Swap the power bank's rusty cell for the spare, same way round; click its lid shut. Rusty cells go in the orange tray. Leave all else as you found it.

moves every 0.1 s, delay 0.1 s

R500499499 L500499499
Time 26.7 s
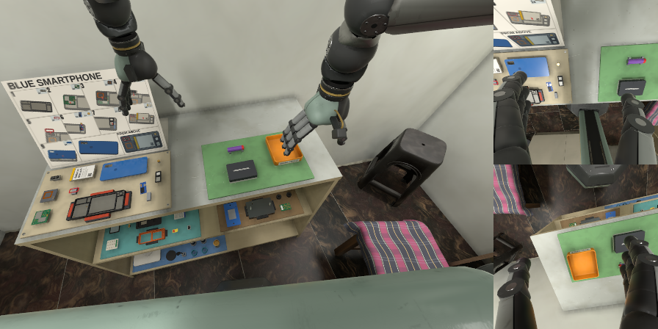C554 R538599340500600499400500491126t500425645i523574647m500574647r477574647e597505302 L428593372500600501600500509126t500576645i523426647m500426647r477426647e404507300

B502505498
B506516492
B512531485
B517543479
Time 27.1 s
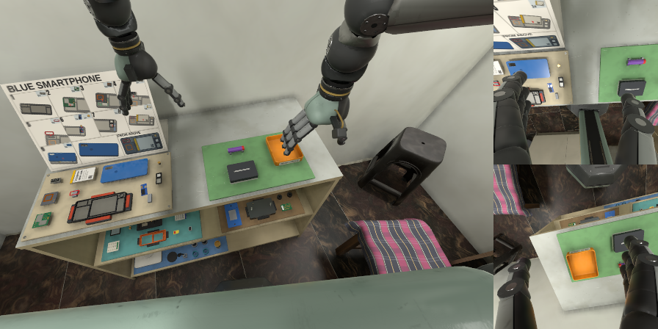C554 R537599340499600499400499491126t500425645i523574647m500574647r477574647e596505303 L428592372499600501600500509126t500576645i523426647m500426647r477426647e403507300

B520549476
B520548477
B517541480
B512529485
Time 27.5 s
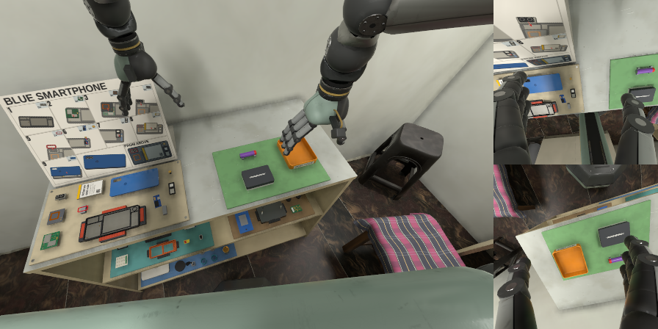C554 R538599340500600499400500490126t500425645i523574647m500574647r477574647e600505302 L429593372501600500600499509126t500576645i523426647m500426647r477426647e407507299

B506513493
hold
hold
L501499498
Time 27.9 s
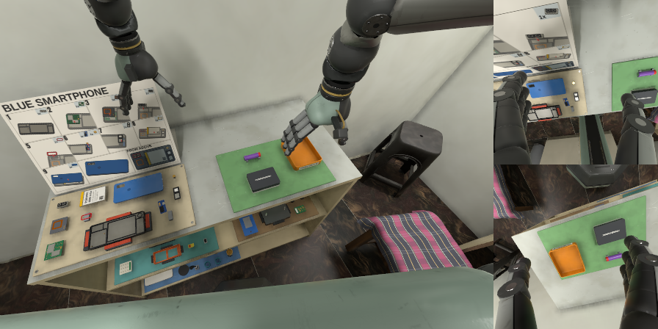C554 R539599340500600499400500491126t500425645i523574647m500574647r477574647e599505301 L429593372500600501600500509126t500576645i523426647m500426647r477426647e405507300

hold
hold
hold
hold
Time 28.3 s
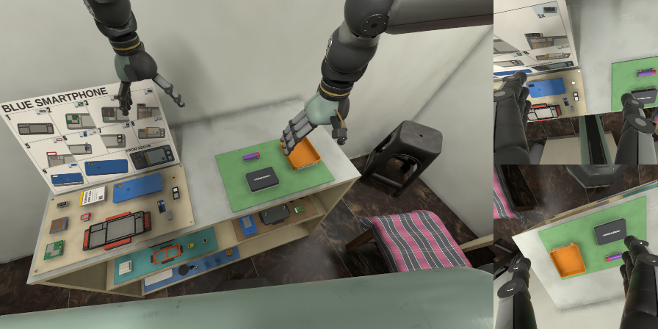C554 R538599340500600499400500490126t500425645i523574647m500574647r477574647e598505302 L428593372500600501600500509126t500576645i523426647m500426647r477426647e404507300

hold
Ri500501499r500501499
Ri500508497r500508497
Ri500517492r500517492
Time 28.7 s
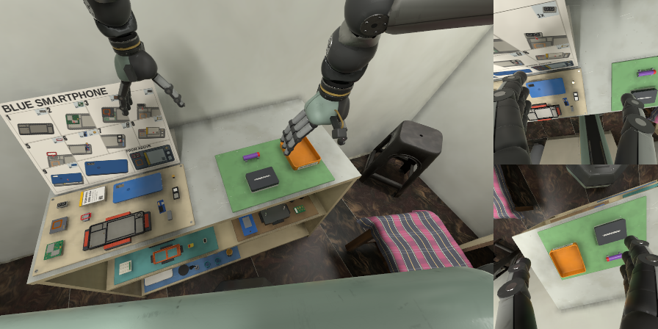C554 R538599340500600499400500491126t500425645i523574646m500574647r477574646e597505302 L428593372500600501600500509126t500576645i523426647m500426647r477426647e404507301

Ri500524486r500524486
Ri500519487r500519487
Ri500514489r500514489
hold
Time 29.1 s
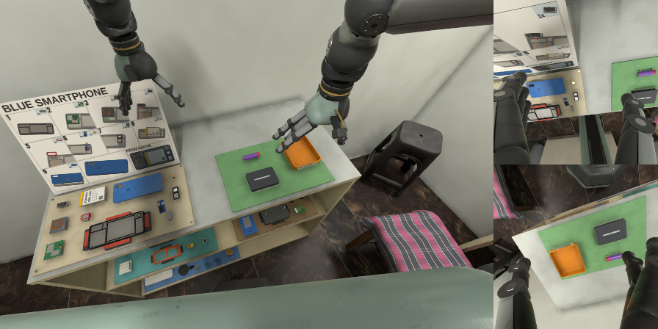C554 R538599340500600499400500491126t500425645i523595635m500574647r477595635e597505302 L428593372500600501600500509126t500576645i523426647m500426647r477426647e404507300

hold
hold
R498504501502492500500t500503500m500498500 L508503496500499500500t500497500i500503500m500503500r500503500
R497510503505484501500t500506500m500494500 L518506492500498500500t500495500i500505500m500505500r500505500
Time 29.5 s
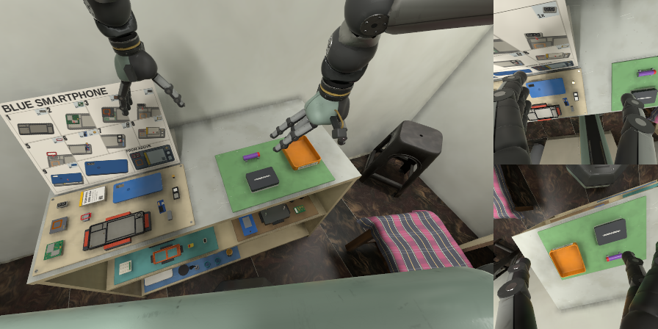C554 R538599340500600500401500489126t500424645i523602629m500574647r477602629e597505302 L429593372500600501600500509126t500576645i523426647m500426647r477426647e404507300

R496515505507477502500t500509500m500491500 L529510488500497500500t500495500i500505500m500505500r500505500
R496517506508473503500t500510500m500490500 L539513484500497500500t500496500i500504500m500504500r500504500
R496518506508471504500t500510500m500489500e513520503 L547516481500496500500t500496500i500504500m500504500r500504500
R496518507508470504500t500508500m500489500e516523502 L551518480500495500500
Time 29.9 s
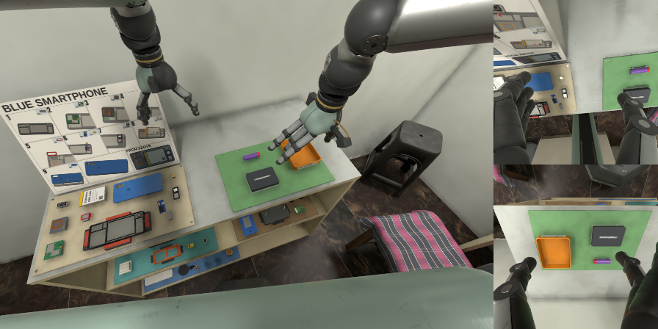C554 R536606343495599509411499455111t500434645i523602629m500563647r477602629e599509303 L443598366500600500599500513120t500570645i523432647m500432647r477432647e405508302

R496518508508470505500t500507499m500489499e515521500 L552519480500495500500t500499500i500499500m500499500r500499500
R496518507507471506500t500506499m500490499e515519498 L552518481500495500500t500493502i500504501m500504501r500504501
R495518507506471507500t500506500m500496500e517525498 L551518480500495500500t500501500i500501500m500501500r500501500
R495519507505470507500t500507500m500496500e517530499 L552518479500495500500t500498500i500501500m500501500r500501500
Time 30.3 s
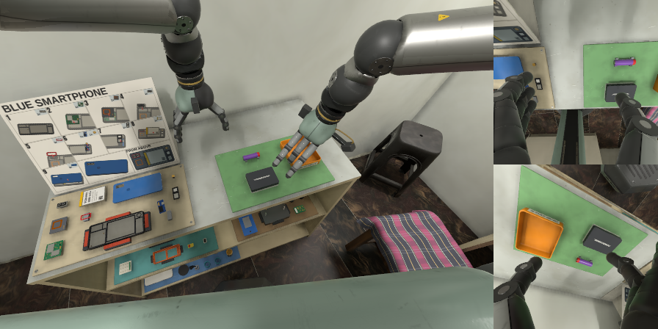C554 R533615347481597514439500421090t500443645i523602629m500550646r477602629e606517303 L465606358500600500598500521113t500566646i523435647m500435647r477435647e412512307

R496519508504470508500t500504500e512526500 L551518480500495500500t500489502i500505501m500505501r500505501
R496519508503470508500t500505501i500498502m500484500r500498502e507521502 L551519480500495500500t500499500i500499500m500499500r500499500
R495518508503470509500t500498500i500501500m500499500r500501500e503523505 L548521483500495499500t500492502i500504501m500504501r500504501
R494519508502470509500t500501500e498522509 L546524486500495499500t500505498i500498499m500498499r500498499
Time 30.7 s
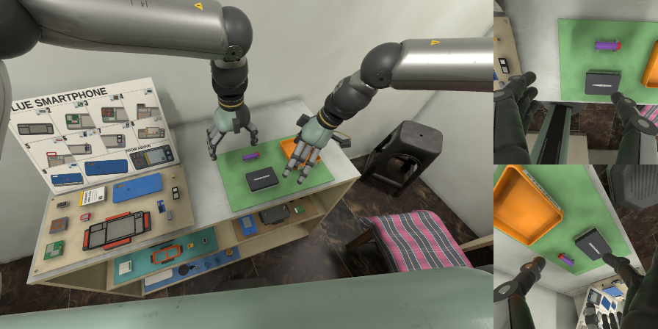C554 R531623351465593507480499402077t500447646i523602630m500542647r477602630e611528302 L488615350499600500596501529107t500562647i523437648m500437648r477437648e426517312

R495518509500471509500t500501499m500503500 L538527492t500505498i500498499m500498499r500498499
R495517509500472508500t500504499m500503500 L530529496
R495514507500477506500m500502500 L520526500
R495510504499484505500 L513520502
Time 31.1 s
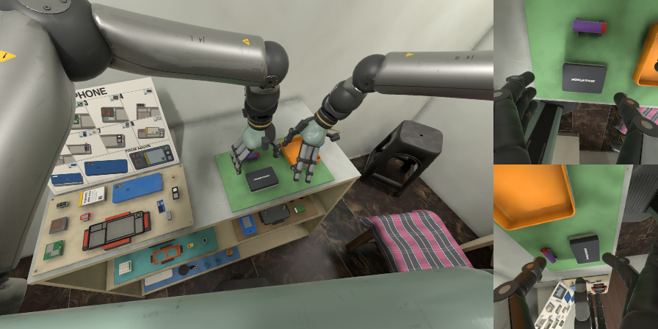C554 R529630354454588490522500402079t500449645i523602630m500546647r477602630e608535307 L503626347500600499595501532112t500566645i523436647m500436647r477436647e440526315

R497504501500491503500t500501500 L506511501
L501503499501500500500
hold
hold
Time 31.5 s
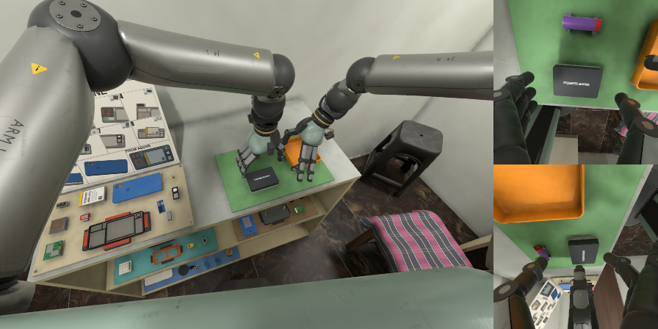C554 R528632355452586484533500406079t500450645i523601630m500547647r477601630e604536311 L506631348500600500595500532113t500566645i523435647m500435647r477435647e445530316

hold
hold
L498499499
R498499498
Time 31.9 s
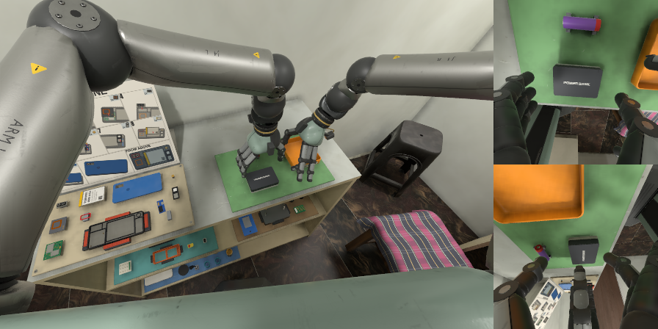C554 R528632355452586484532500405079t500450645i523601630m500547647r477601630e604536311 L506631348500600500595500532113t500566645i523435647m500435647r477435647e445530316

L498498498
hold
L499499499
hold
R498503496 L500505497
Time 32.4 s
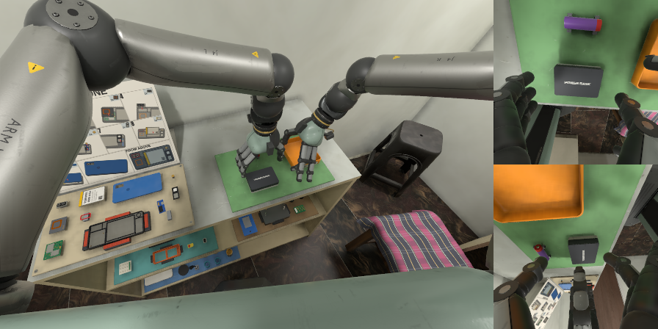C554 R528632355452586484532500405079t500450645i523601630m500547647r477601630e604536311 L506630348500600500595500532113t500566645i523435647m500435647r477435647e444530316

R495510492 L502515495
R492517488 L503523494
R490520486 L504525494500499500500
R490519488 L503523494
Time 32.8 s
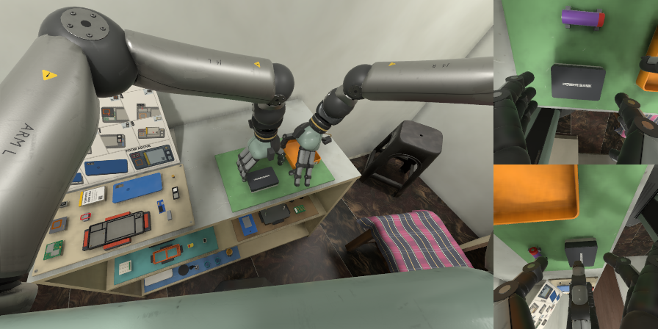C554 R526637352452586484532500405079t500450645i523601630m500547647r477601630e604539311 L507636347500600500595500532113t500566645i523435647m500435647r477435647e446534317

R492515491 L501519496
R493513494 L500516498
R493511496 L499515499
R495509497 L499511499
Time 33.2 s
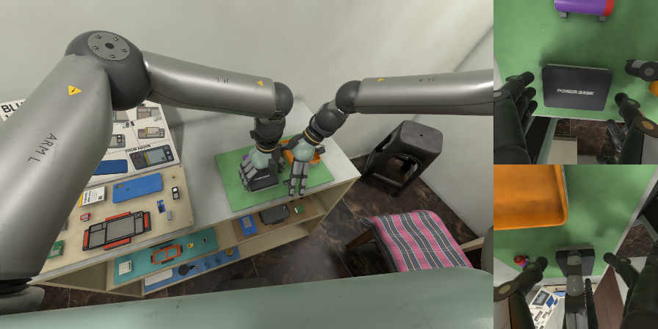C554 R523644349452586484532500405079t500450645i523601630m500547647r477601630e603543313 L508645345500600500594501533113t500566645i523435647m500435647r477435647e448539317

L499505499
R499500499
hold
hold
hold
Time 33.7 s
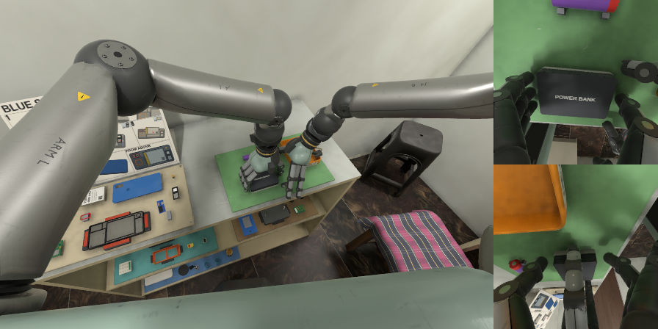C554 R521647348452586484532500405079t500450645i523601630m500547647r477601630e602544313 L508649345500600500594500533113t500566645i523435647m500435647r477435647e448542318

Lt500497500i500501500m500501500r500501500
Lt500493500i500505500m500505500r500505500
Lt500490500i500508500m500508500r500508500
Lt500489500i500510500m500510500r500510500
Li500511500m500511500r500511500
Lt500499500i500505500m500499500r500499500
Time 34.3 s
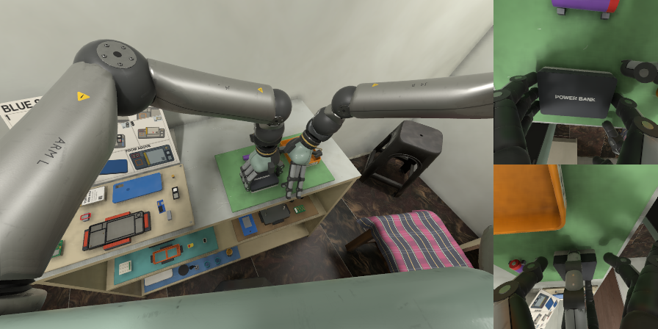C554 R521647348452586484532500405079t500450645i523601630m500547647r477601630e602544313 L508649345500600500594500533098t500558645i523442647m500442647r477442647e448542318

Lt500493502i500504501m500504501r500505501
Lt500477501i500510501m500511501r500511501
R499499499 Lt500466499i500516501m500518501r500518501
R496500498 L498498498501500498500i500517501
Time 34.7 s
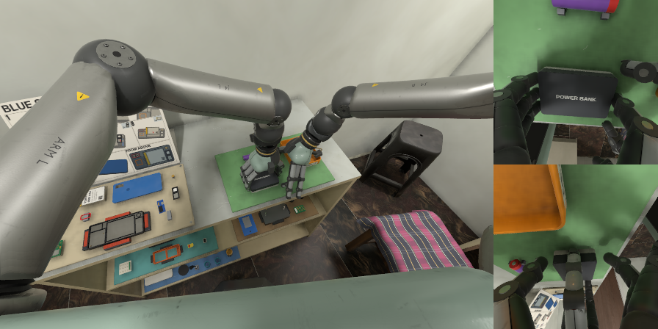C554 R521647348452586484532500405079t500450645i523601630m500547647r477601630e602544313 L508649345500600500594500533095t500557646i523445647m500445647r477444647e448542318

R494500497 L497497498502500495500t500465497i500520500m500521500r500521500
R492500496 L497497499502500494500
R492501496 L497496499502500494500
R493501497 L497496498502500494500
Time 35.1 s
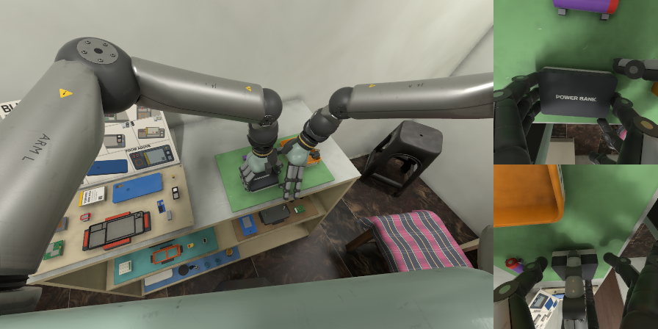C554 R519647348452586484532500405079t500450645i523601630m500547647r477601630e602545314 L507648345505600502594494533093t500557646i523445647m500445647r477445647e442541318

R493500497e493499504 L498497498502500494500
L499497498
hold
R500500499
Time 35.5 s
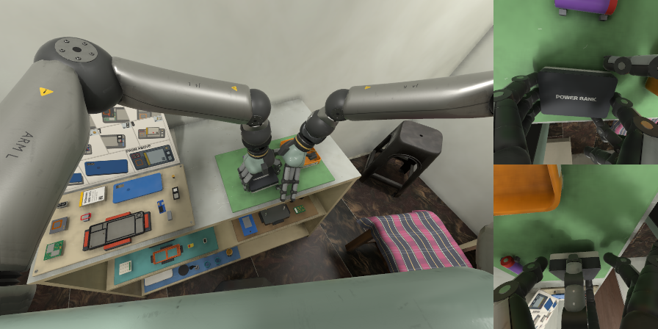C554 R517648347452586484532500405079t500450645i523601630m500547647r477601630e600545315 L507647345513599504594487533093t500557646i523445647m500445647r477445647e436541318

hold
hold
hold
Rt500503500i500501499m500496500r500501499
Rt500507500m500493500 L499499499
